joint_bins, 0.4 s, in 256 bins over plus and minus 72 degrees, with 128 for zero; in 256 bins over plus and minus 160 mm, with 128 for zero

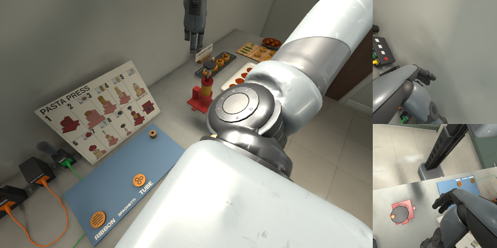R joints 62 126 -60 109 123 -90 -117, 382 -560 405, 30 -43 -85, -40 75 -52, 72, tips 17 2 123, 28 91 125, 6 91 124, -13 40 67. L joints -18 50 37 127 -88 47 -94, 475 282 495, 50 -87 4, -82 -45 36, 96, tips 17 13 122, 29 -106 123, 6 -107 125, -18 -107 121. Torso joints 758. Base. Head -56 55. Camera 90 -59 682, 32 -47 -82, -83 -56 0

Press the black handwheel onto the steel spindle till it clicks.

128 130 130 134 125 131 133 191 128 128 128 128 128 128 128 128 128 128 128 128 128 128 128 128 128 128 128 255 128 128 128 128 128 128 128 128 128 128 128 128 128 128 128 128 128 128
